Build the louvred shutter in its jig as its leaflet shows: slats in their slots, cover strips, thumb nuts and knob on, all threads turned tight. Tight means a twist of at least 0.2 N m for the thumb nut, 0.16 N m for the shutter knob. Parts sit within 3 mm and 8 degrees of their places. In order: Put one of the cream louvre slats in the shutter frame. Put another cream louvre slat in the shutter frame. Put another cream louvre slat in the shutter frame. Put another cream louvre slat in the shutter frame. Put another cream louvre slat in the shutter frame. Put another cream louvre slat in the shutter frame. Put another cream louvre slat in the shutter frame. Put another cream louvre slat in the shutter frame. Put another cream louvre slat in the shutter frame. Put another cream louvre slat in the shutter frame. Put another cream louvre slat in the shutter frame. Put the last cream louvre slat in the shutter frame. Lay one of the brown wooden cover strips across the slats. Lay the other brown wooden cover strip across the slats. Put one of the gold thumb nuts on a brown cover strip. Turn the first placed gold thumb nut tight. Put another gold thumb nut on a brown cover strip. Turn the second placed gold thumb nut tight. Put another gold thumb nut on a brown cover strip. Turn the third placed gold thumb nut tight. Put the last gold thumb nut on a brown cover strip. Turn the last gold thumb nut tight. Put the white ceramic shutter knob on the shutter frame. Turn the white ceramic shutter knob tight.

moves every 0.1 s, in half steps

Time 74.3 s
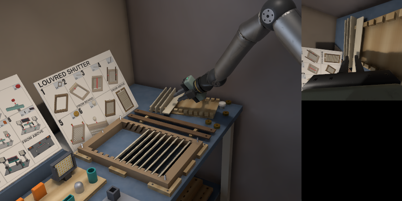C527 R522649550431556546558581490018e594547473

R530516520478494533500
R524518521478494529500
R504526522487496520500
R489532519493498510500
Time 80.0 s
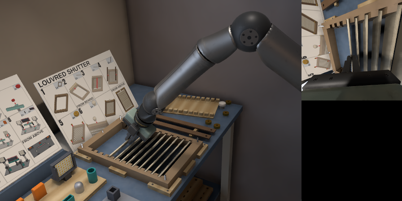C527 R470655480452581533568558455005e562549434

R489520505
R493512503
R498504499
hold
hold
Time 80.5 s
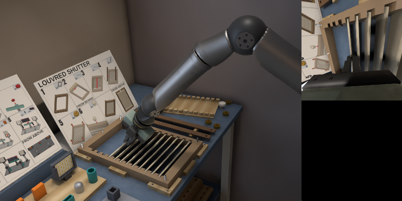C527 R469658481452581532568558455005e561551436

R498500499500500500510
R501496498500500500509
R510480492
R524462490501500496500
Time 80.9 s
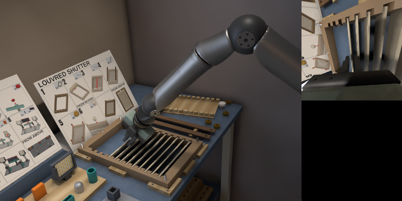C527 R469656480452581532568558455014e562550435

R539450500502496482500
R549452521506494470500
R551470556506492466500
R548490586504492466500
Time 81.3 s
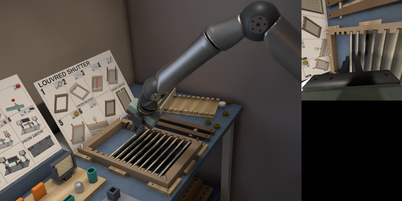C527 R479647484466588533579546460014e569544441

R545500598494492469500
R542500591486490474503
R538500586476490481500e527542596
R537502581470492487500e529552597
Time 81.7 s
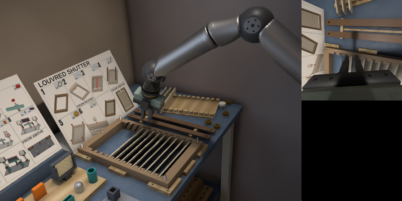C527 R488647505482596522589526463017e574551459

R538500584471494490500
R536498585477494491500
R535498594488496497500
R538500601
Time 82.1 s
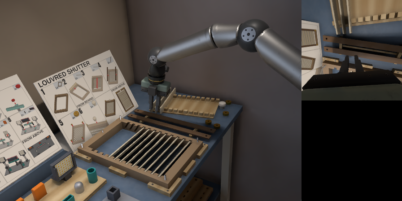C527 R497646524487599505592514463017e578563475

R540500602
R538500601
R534506593
R530514581
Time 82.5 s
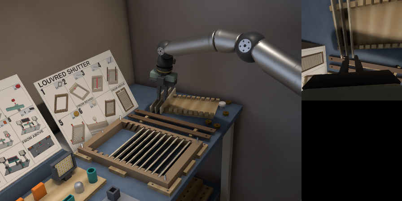C527 R505647546487599505592514463017e579576483

R524520565
R518522548
R509516526
hold
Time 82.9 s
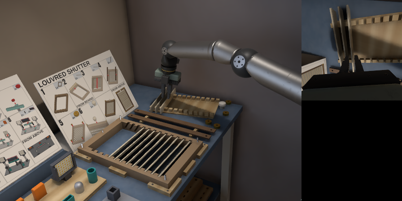C527 R509651557487599505592514463017e578589486

R500500500
hold
R500502500
R499512502
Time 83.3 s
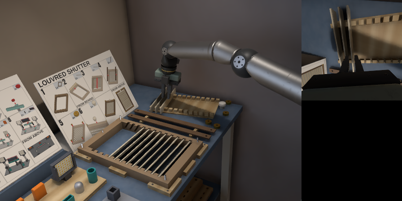C527 R509651557487599505592514463017e578589486

R499526502499500497500
R500530500
R500524500500500500500
R502514501
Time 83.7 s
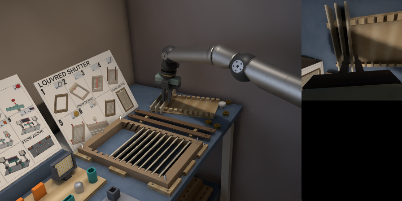C527 R510657557488599505592513463017e577593486

hold
hold
R500498500500500500483
hold
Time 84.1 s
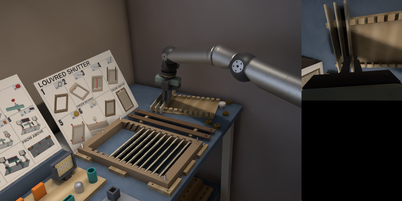C527 R509657557488599505592513463005e577593487

hold
hold
hold
hold
R500478500
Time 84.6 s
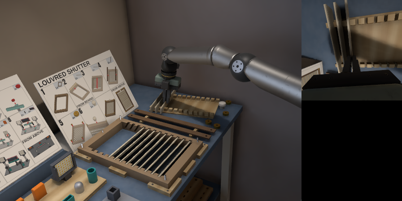C527 R509657557488599505592513463005e577593487

R499454497
R503430485
R502426468
R488442443e521410483
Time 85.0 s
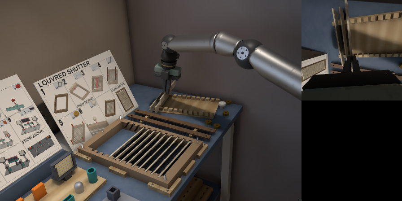C527 R509642552488599505592514463005e579581485

R466472422e512426475
R455492414503502502500
R451500411508504506500
R450504413513506509500
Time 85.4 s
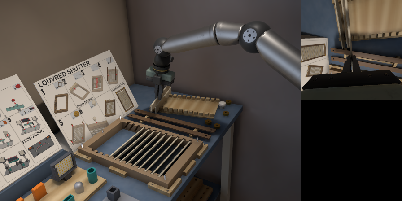C527 R499641533485598510591518462005e580564477

R449504415517508511500
R449502415518508512500
R449504415520508513500
R449504415517510514500
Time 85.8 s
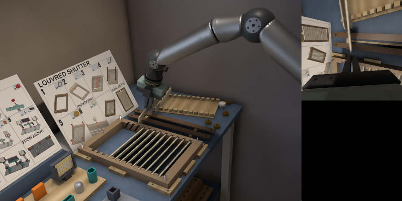C527 R488642514477594525586532460005e577552464

R449502412513510516500
R447502411511508520500e476476435
R447502411507508522500
R447504414504508522500
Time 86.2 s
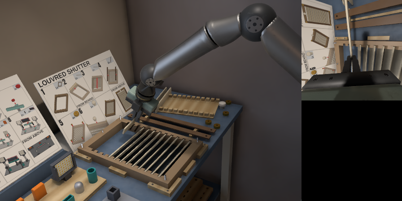C527 R476642494465588533577547457005e571546449

R450506413504508522500
R456512422505508518500
R463516434504506512500
R472522452
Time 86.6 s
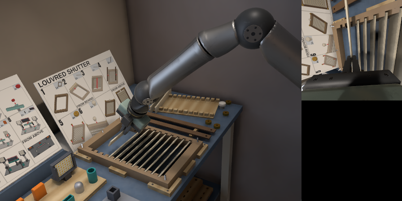C527 R467645478457582538568557455005e564546433

R481520463
R490514479
R495506489
hold
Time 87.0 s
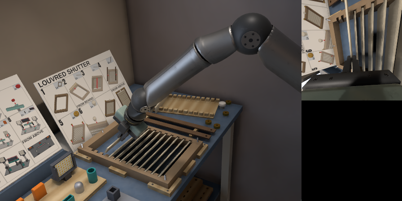C527 R465648474457582538568557455005e561548428

hold
hold
R489514502
R481526504499500502500
R481530506496498502500
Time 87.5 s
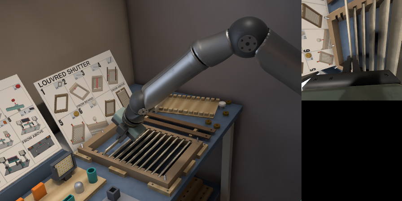C527 R462651474456582537568557454005e559551429

R486522510495496504500
R486524510494494505500
R486526510494494505500
R489522509
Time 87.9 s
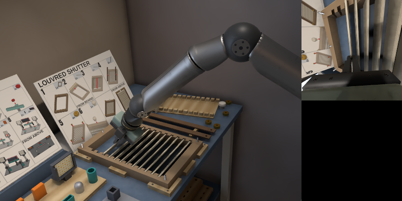C527 R459656477452582532568557454005e557555435

R491518506
R495510504
hold
R499502502
hold
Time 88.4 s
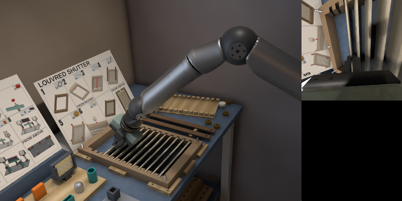C527 R458658477452582532568558455005e556558436

R499502502500500500510
R499500502500500500509
R499496502
R509480494e514482505
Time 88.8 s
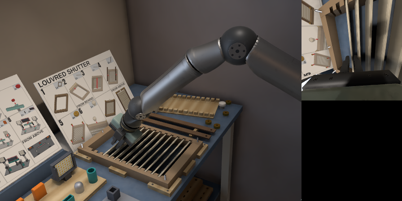C527 R458658478452582532568557455014e556558436

R522462489501500496500e526464501
R540452498503496485500
R549452516506494473500
R552468555508492467500
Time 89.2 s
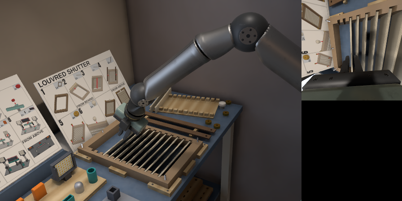C527 R467648479463587533577549459014e562550438

R550488583506492466500
R550500597499492470500
R545498594490490476503
R544500588478490483500
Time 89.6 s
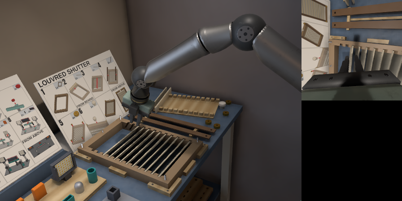C527 R478647500479594528588530463017e566554452

R540500583470492487500
R541500586472492491500
R541500589480494494500e524552572
R542498594489498495500e521548558
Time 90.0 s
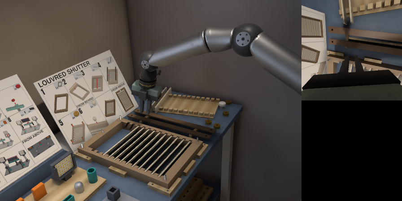C527 R487647519485598509591518463017e572564469

R542496599e517542546
R541498600
R542500599
R537506588
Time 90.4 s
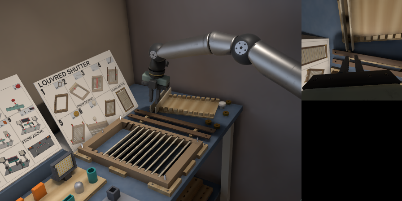C527 R497646541485599508591517463017e575574479

R530512576
R525520563502500501500
R518522548
R509514526
